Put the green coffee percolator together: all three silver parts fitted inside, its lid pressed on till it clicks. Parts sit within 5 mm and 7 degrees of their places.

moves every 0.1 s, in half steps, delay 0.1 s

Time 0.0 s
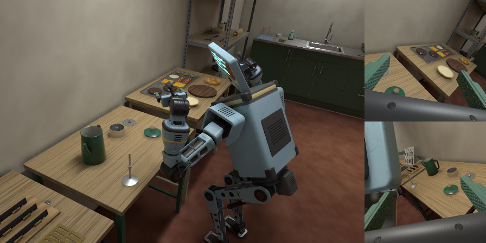C530 R583629640415510448450518585110e669679704 L499629544477511597596485525110e510700482

hold
B500501501
B500503503
B501506506
B501509509
B501513512
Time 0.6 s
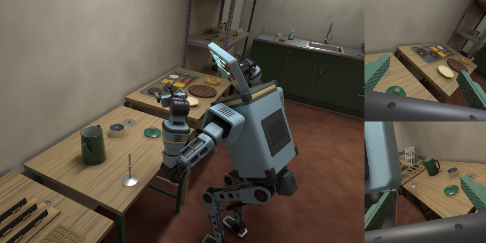C530 R582629639416510447449518584110e667679703 L498629542476511596596485525110e510700480

B501516514
B502518517
B502520520
B502523522
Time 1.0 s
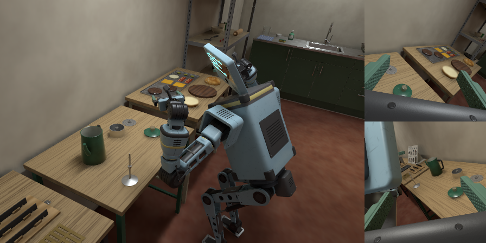C530 R574629632418510443446518582110e656679701 L494629532472511595594485529110e509700471

B502526524
B502529527
B502531529
B502532531
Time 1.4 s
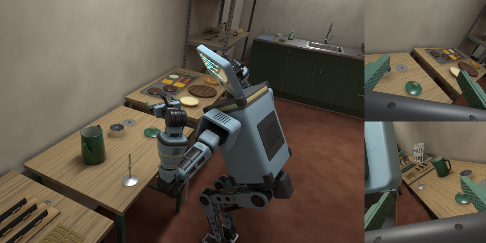C530 R560629621423510437440518578110e638679695 L489629515465511593592485536110e508700455

B502534532
B502535534
B503537535
B503538536
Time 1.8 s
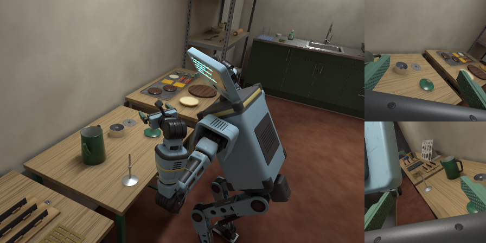C530 R544629604429510430432518571110e614679686 L483629492456511589588485545110e508700434

B502539537
B502539538
B502539538
B503540538
